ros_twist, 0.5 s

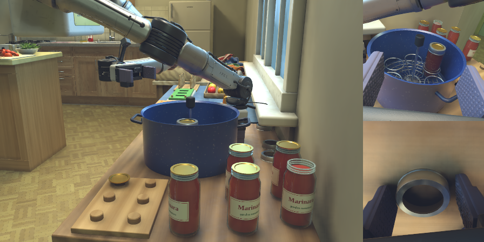R 579 1 15, 0 0 -100, 19 -98 0, 71. L 273 -53 230, 82 -57 0, -57 -82 0, 86. Base. Camera 535 -1065 378, -13 95 -28, 99 13 0

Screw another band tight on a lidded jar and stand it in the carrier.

right_twist: {linear: {x: 0.000, y: 0.001, z: 0.000}, angular: {x: 0.00, y: 0.00, z: 0.00}}
right_gripper: {position: 0.047}
left_twist: {linear: {x: 0.000, y: 0.000, z: 0.000}, angular: {x: 0.00, y: 0.00, z: 0.00}}
left_gripper: {position: 0.086}
cmd_vel: {linear: {x: 0.000, y: 0.000}, angular: {z: 0.000}}
